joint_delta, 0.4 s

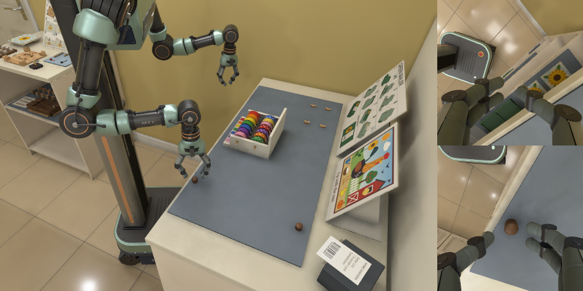R joints -28 17 122 6 -93 2, 270 -327 46, 1 -16 -99, 99 12 0, 41, tips 0 -30 145, 12 29 146, -12 28 146. L joints 2 8 104 10 -109 -160, 412 266 84, -5 -3 -100, 95 30 -6, 16, tips 0 17 145, 12 -16 146, -12 -16 146. Torso joints 907. Base. Camera 345 -1027 782, 1 76 -66, 100 -2 0

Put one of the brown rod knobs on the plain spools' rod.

R502483462485536487492t500504500i500496500m500495500 L500500500500500500501t500500500i500500500m500500501 B500500500
